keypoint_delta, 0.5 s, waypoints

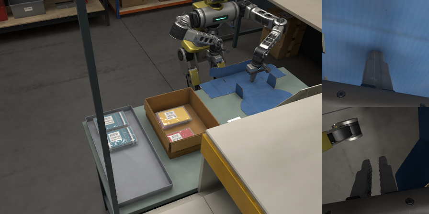R 334 1173 1703, 0 100 0, 40 0 -92, 13. L 571 1184 1603, -3 100 6, -92 0 -40, 0. Base. Camera 1200, 0 66 75, 100 0 0

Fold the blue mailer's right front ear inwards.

R489501432494500511505500490 L500508501499499503499499503 B500500500
